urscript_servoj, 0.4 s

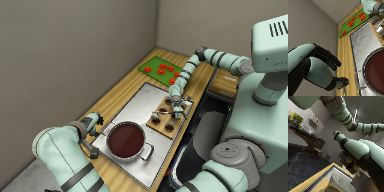R joints 79 48 -98 110 -4 39 56, 294 38 85, -43 57 -70, -13 73 68, 0, tips 54 80 67, 19 38 47, 4 38 45. L joints 59 83 -21 83 153 -98 -19, 521 358 308, 11 -14 -98, -37 91 -17, 27, tips 12 -19 105, 17 -58 105, 4 -59 105. Torso joints 202. Base. Camera 238 466 772, 36 -54 -76, -84 -54 -2
servoj([1.3853, 0.8327, -1.7138, 1.9255, -0.0617, 0.6826, 0.9733]) # right
rq_move(255) # right
set_thumb([0.054, 0.080, 0.067]) # right
set_index([0.019, 0.038, 0.047]) # right
set_middle([0.004, 0.038, 0.045]) # right
servoj([1.0285, 1.4504, -0.3740, 1.4554, 2.6636, -1.7157, -0.3376]) # left
rq_move(171) # left
set_thumb([0.012, -0.019, 0.105]) # left
set_index([0.017, -0.058, 0.105]) # left
set_middle([0.004, -0.059, 0.105]) # left
set_torso([0.202])
set_base([0.000, 0.000, 0.0000])

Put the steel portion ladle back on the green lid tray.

servoj([1.4749, 0.8755, -1.7305, 1.9520, 0.0890, 0.7640, 1.1274]) # right
set_index([0.019, 0.040, 0.047]) # right
set_middle([0.004, 0.039, 0.044]) # right
servoj([1.0290, 1.4510, -0.3740, 1.4570, 2.6633, -1.7152, -0.3365]) # left
rq_move(172) # left
set_thumb([0.012, -0.020, 0.105]) # left
set_base([0.000, 0.000, 0.0003])
